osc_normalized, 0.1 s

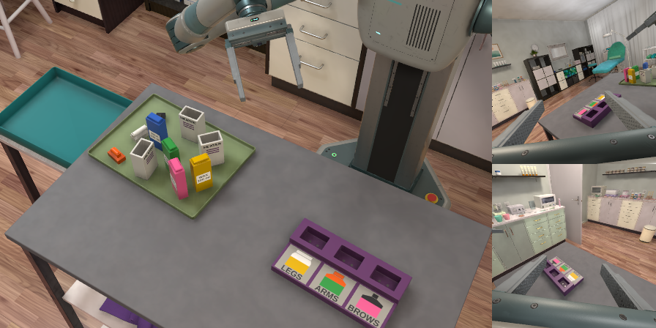R 550 -148 361, 65 64 -40, 64 -75 -17, 114. L 488 422 249, 75 -66 -7, -66 -74 -12, 128. Base. Camera 1344 289 1243, -53 -33 -78, -53 85 -1

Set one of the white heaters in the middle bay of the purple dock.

[0.001, -0.116, -0.081, -0.076, 0.053, 0.020, -0.61, 0.000, 0.000, 0.000, 0.000, 0.000, 0.000, -1.00, 0.000, 0.000, 0.000]
